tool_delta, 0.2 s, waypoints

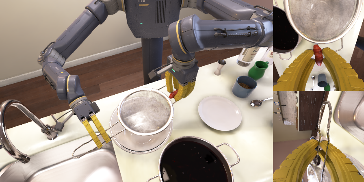R -150 548 215, 53 45 -72, -27 89 37, 2. L 111 491 378, 0 100 0, -44 0 90, 22. Camera 1665, -6 78 63, 100 8 0

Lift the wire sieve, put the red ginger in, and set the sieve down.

R500494497500500501498 L554512498500500498497
